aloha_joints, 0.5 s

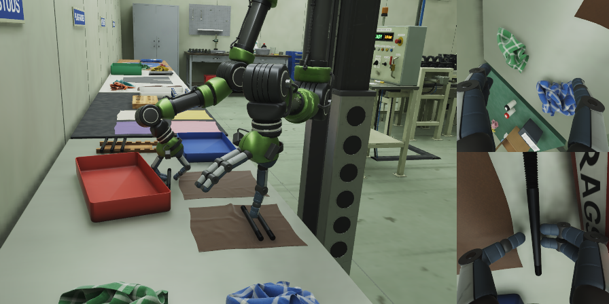R joints -18 14 61 15 -112 23, 435 -78 823, 0 0 -100, 100 -7 0, 21, tips 0 -20 129, 12 19 130, -12 18 130. L joints 52 -6 115 -3 -114 -33, 355 511 1003, 53 20 -82, -77 -28 -57, 126, tips 0 75 145, 12 -74 147, -12 -74 147. Torso joints 785. Base. Camera 523 1224 1316, -21 -94 -29, -98 21 4
[0.904, -0.099, 2.007, -0.054, -1.982, -0.570, 1.00, 0.000, 0.075, 0.145, 0.012, -0.074, 0.147, -0.012, -0.074, 0.147, -0.313, 0.237, 1.072, 0.262, -1.959, 0.402, 0.17, 0.000, -0.020, 0.129, 0.012, 0.019, 0.130, -0.012, 0.018, 0.130, 0.785, 0.000, 0.000, 0.000]

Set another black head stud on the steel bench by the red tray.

[0.904, -0.098, 2.007, -0.054, -1.982, -0.569, 1.00, 0.000, 0.075, 0.145, 0.012, -0.074, 0.147, -0.012, -0.074, 0.147, -0.312, 0.243, 1.054, 0.260, -1.946, 0.397, 0.17, 0.000, -0.020, 0.129, 0.012, 0.019, 0.130, -0.012, 0.018, 0.130, 0.785, 0.000, 0.000, 0.000]
